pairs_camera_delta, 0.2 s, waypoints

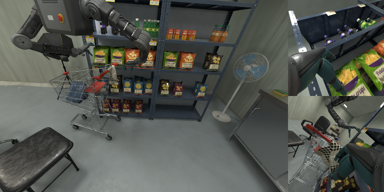R -184 -276 1203, -40 73 55, -90 -42 -9, 43, tips 15 18 125, 21 76 125, 4 75 125, -13 76 122. L -587 -525 1257, 32 1 95, -26 96 8, 96, tips 15 12 123, 21 -106 124, 4 -106 125, -13 -107 122. Base. Camera 1438, 6 -84 -55

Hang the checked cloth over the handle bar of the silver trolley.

done
